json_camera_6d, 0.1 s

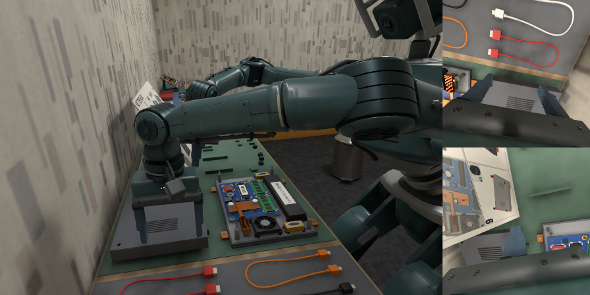R -76 43 796, -13 87 48, 98 3 21, 0. L -92 158 508, 3 94 35, -99 8 -13, 90. Base. Camera 407, -5 -93 -37
{"right": {"position": [-0.076, 0.043, 0.796], "rotation": [-0.165, -0.496, 0.852, 0.978, 0.030, 0.206], "gripper": 0.000}, "left": {"position": [-0.092, 0.158, 0.508], "rotation": [0.144, 0.343, -0.928, -0.989, 0.078, -0.125], "gripper": 0.090}, "base": [0.000, 0.000, 0.000]}

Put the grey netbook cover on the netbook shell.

{"right": {"position": [-0.076, 0.049, 0.803], "rotation": [-0.165, -0.497, 0.852, 0.978, 0.030, 0.206], "gripper": 0.000}, "left": {"position": [-0.085, 0.172, 0.516], "rotation": [0.136, 0.356, -0.925, -0.989, 0.097, -0.109], "gripper": 0.090}, "base": [0.000, 0.000, 0.000]}
